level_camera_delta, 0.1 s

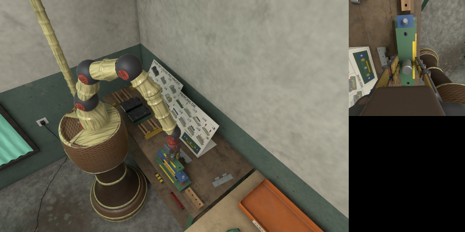R 18 1181 660, 0 100 0, -80 0 -60, 45. Base. Camera 2173, 2 76 65, 100 -3 0

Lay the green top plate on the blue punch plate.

R501496500501500501490 B500500500
